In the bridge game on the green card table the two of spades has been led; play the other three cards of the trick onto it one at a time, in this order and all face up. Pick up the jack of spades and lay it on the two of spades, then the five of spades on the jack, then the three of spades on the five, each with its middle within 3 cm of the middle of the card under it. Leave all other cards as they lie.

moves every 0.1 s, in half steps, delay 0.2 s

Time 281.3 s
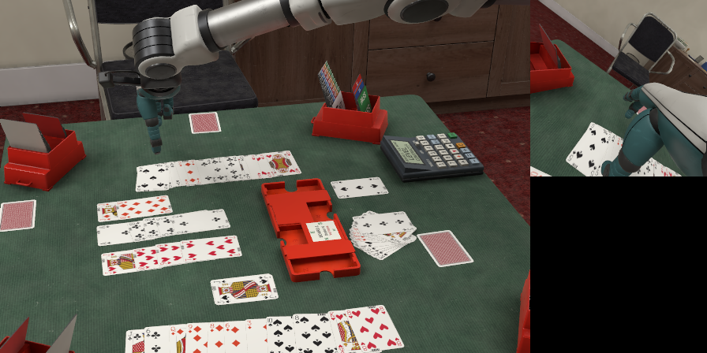C531 R453662560500600504482496598093t514505622i524625614m504600626r490540566e552583523

hold
R503496500
hold
R503496500
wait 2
R501510498
R501524496
R501544496502502501500
R501552493
R501552496
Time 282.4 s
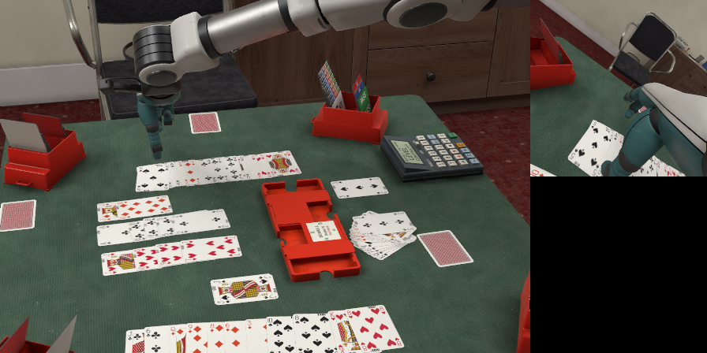C531 R453669559500600505482495598093t514505622i524625614m504600626r490540566e552587523

R503542497499502502500
R503530500
R503522500
R501516498
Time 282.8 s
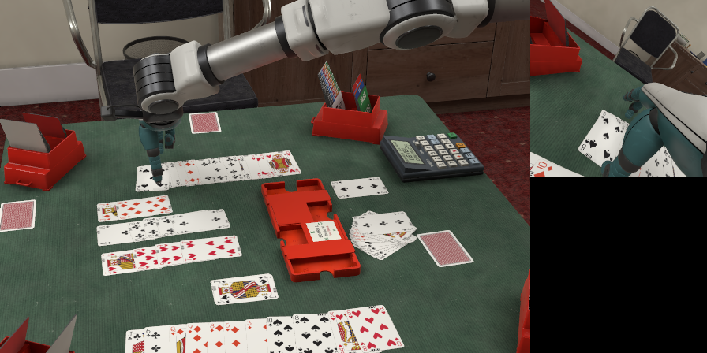C531 R453677559499600504483495598093t514505622i524625614m504600626r490540566e551594524

R501514498
R501512498
R501508498
hold
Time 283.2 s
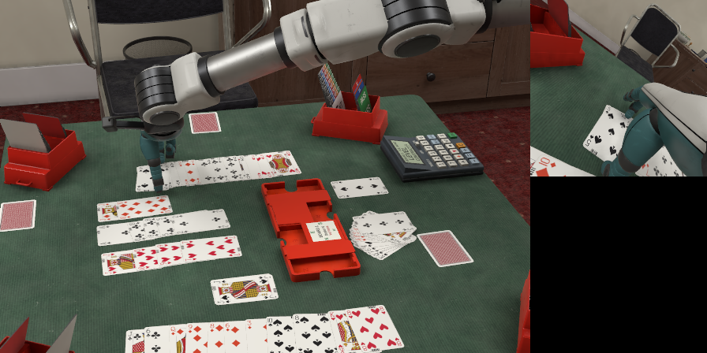C531 R453681559499600504483496598093t514505622i524625614m504600626r490540566e551597524

hold
R503504500
R503508500498500499500
R503510500m500499500
R503512500m499498500
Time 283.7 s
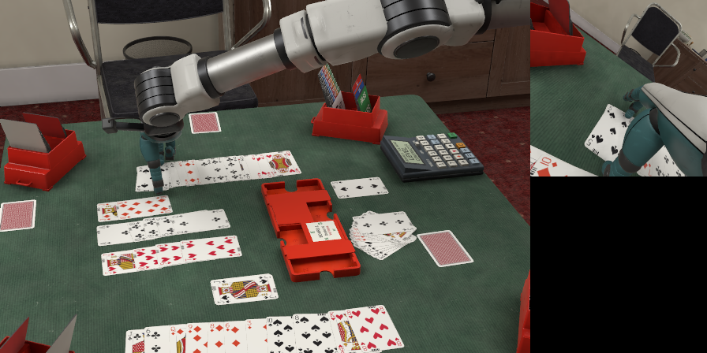C531 R452681559499600503483497599093t513505621i524625614m504601625r490540566e550597525

hold
R506512500m500497500
Rm501496501
Rm501496502
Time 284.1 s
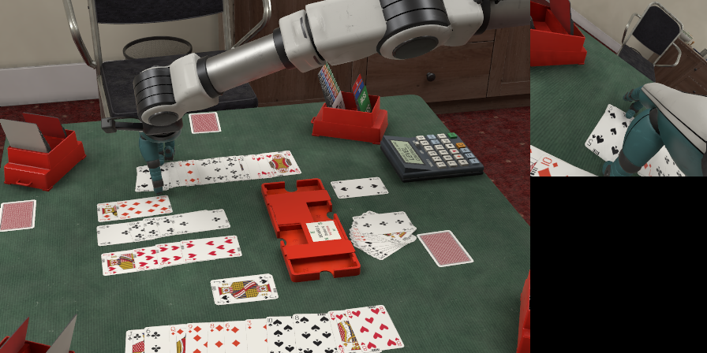C531 R452681559499600503483497598093t513505621i524625614m504600625r490540566e550597526

Rm501491501
Rm500483501
Rm500484500
Rm500489501
Rm500498501
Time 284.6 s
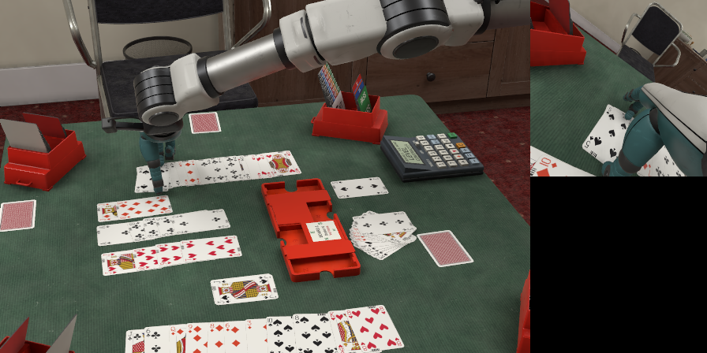C531 R452681559499600504483496598089t513504621i524625614m504592625r490540566e550597525

Rt501500500m500500501
Rt501499500m500501501
R504514498t501497500m500501501
Rt501496500m500502501
Rt501495500m500503501
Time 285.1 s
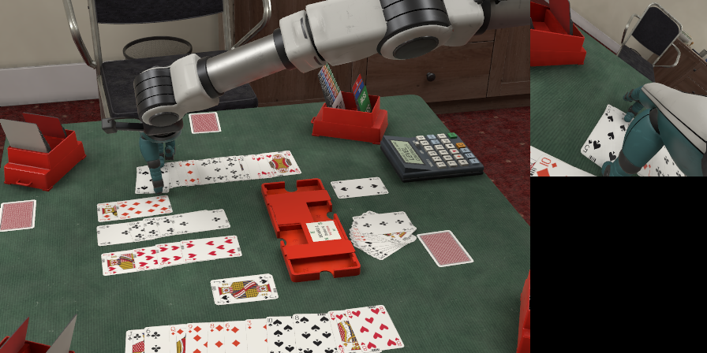C531 R452681559499600504483496598089t513504621i524625614m504592625r490540566e550598525

Rt501495500m500504501
Rt501494500m500505501
Rt501494500m500505501
Rt501502501m500491501
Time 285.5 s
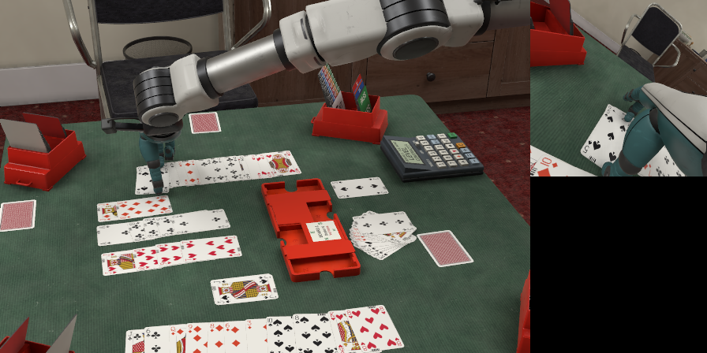C531 R452681559499600504483496598092t513502621i524625614m504593625r490540566e550598525

Rm500485500
Rt501504501
Rm500488500
Rm500494501
hold
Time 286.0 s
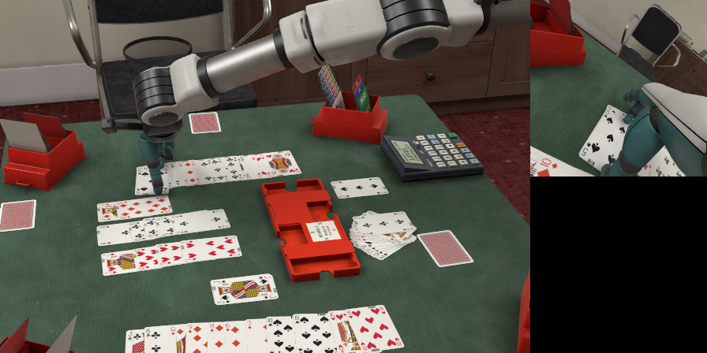C531 R452681559499600504483496598090t513501621i524625614m504587625r490540566e550598526

Rt501504500
Rm501495501
Rt501503500
Rm500496501
Rt500502501m500496501
hold
Rm500497501
Rt501501500
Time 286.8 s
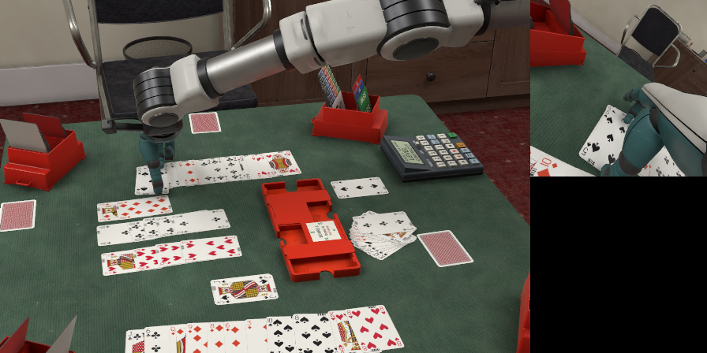C531 R452681559499600504483496598090t513501621i524625614m504588625r490540566e550598525

R507512498m500498501
R506510500t501500500
R504506498m500499501
Rt500499500
R504504498m500500501
R504502498
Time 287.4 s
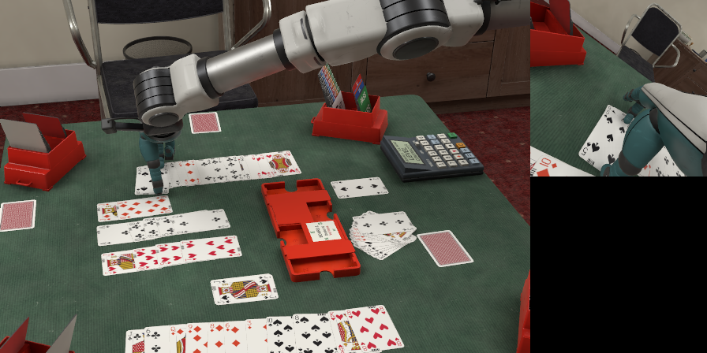C531 R452681559500600504483496598090t514501621i524625614m504588625r490540566e550598525

Rm500501501
Rt500505501m500490500
Rm500488500
Rm500488500
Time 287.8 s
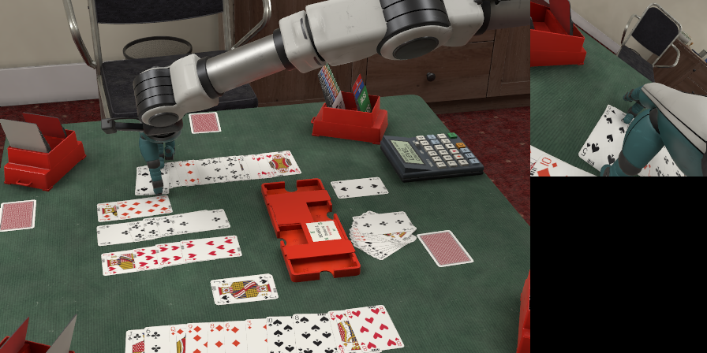C531 R452681559500600504483496598090t513501621i524625614m504587625r490540566e550598525

Rt500503500m500491500
Rt500501500m500496500
Rt500499500m500499500
Rt500497500m500501501
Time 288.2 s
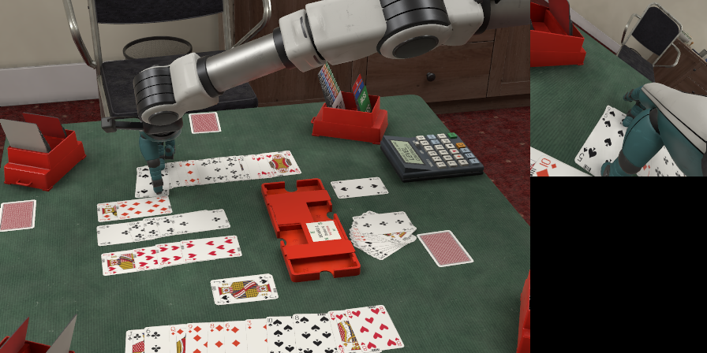C531 R452681559500600504483496598084t514504621i524625614m504581625r490540566e550597525

R504502498t500496500m500503501
R504500498t500495499m500504501
R504498498m500505501
Rt501505500m500494500
R503496500m500491499
